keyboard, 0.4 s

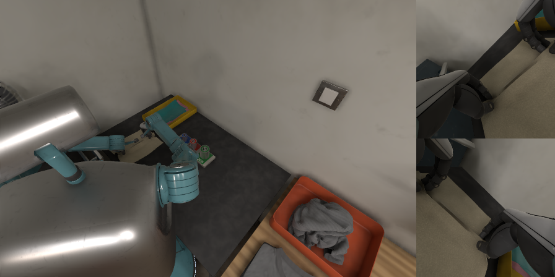R -353 889 771, 0 100 1, -71 -1 71, 7, tips 16 36 123, 21 57 124, 4 60 124. L -476 889 649, -1 100 1, 69 2 -72, 6, tips 16 -38 123, 21 -56 124, 4 -61 124. Base. Camera 903, 1 76 65, 100 -1 0

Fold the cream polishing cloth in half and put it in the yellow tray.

R> a1 f1 w1 x7 thumb 0 3 0 index 0 -2 0 middle 0 -1 0 L> a1 r1 w1 x6 thumb 0 -3 -1 index 0 3 -1 middle 0 3 0
